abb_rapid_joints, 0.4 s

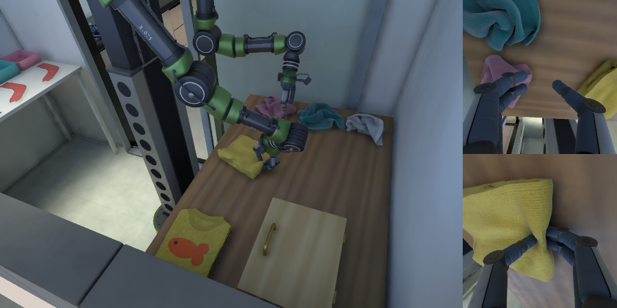R joints -21 22 41 32 -110 35, 391 -15 24, -26 7 -96, 93 -26 -27, 10, tips 0 -13 143, 12 15 145, -12 15 144. L joints 18 -11 105 40 -101 83, 380 244 127, 0 0 -100, 9 -100 0, 40, tips 0 29 146, 12 -28 147, -12 -28 147. Torso joints 795. Base. Camera 704 -719 813, -39 61 -69, 87 48 -7
T_ROB_R: MoveAbsJ [-21.5,22.2,41.2,32.2,-109.6,35.2], vmax, fine, tool0;
T_ROB_R: g_MoveTo 10.2;
T_ROB_R: Set_thumb [0.0,-12.5,142.5];
T_ROB_R: Set_index [11.5,14.8,144.6];
T_ROB_R: Set_middle [-11.5,14.8,144.4];
T_ROB_L: MoveAbsJ [17.7,-11.2,105.2,39.9,-101.4,82.9], vmax, fine, tool0;
T_ROB_L: g_MoveTo 39.5;
T_ROB_L: Set_thumb [0.0,28.9,145.6];
T_ROB_L: Set_index [11.5,-27.9,147.0];
T_ROB_L: Set_middle [-11.5,-27.6,146.8];
Set_torso [795.4];
Set_base [0.0,0.0,0.0];

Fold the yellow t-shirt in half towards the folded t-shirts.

T_ROB_R: MoveAbsJ [-21.9,20.4,44.7,32.5,-110.3,36.3], vmax, fine, tool0;
T_ROB_R: g_MoveTo 0.0;
T_ROB_R: Set_thumb [0.0,-5.8,140.6];
T_ROB_R: Set_index [11.5,7.6,143.4];
T_ROB_R: Set_middle [-11.5,8.4,143.1];
T_ROB_L: Set_thumb [0.0,28.7,145.6];
T_ROB_L: Set_index [11.5,-27.7,146.9];
T_ROB_L: Set_middle [-11.5,-27.4,146.8];
